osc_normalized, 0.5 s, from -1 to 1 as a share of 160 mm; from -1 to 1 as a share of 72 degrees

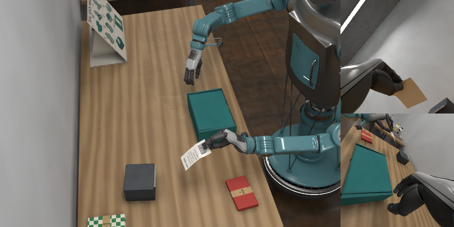R 608 -122 917, 0 0 -100, 79 61 0, 31, tips 15 24 124, 21 70 125, 5 70 125. L 725 283 963, 95 -15 -26, -26 4 -97, 0, tips 14 -42 124, 21 -50 126, 4 -54 125. Base. Camera 1107 1190 2119, -19 -68 -71, -94 34 -7

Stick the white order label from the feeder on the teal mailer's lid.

[-0.003, 0.308, 0.001, -0.001, 0.001, 0.165, 0.36, 0.000, 0.000, 0.000, 0.000, 0.000, 0.000, 0.000, 0.000, 0.000, -0.426, -0.689, -0.012, 0.000, 0.000, -0.007, 1.00, 0.000, 0.000, 0.000, 0.000, 0.000, 0.000, 0.000, 0.000, 0.000, -0.002, -0.002, 0.000]
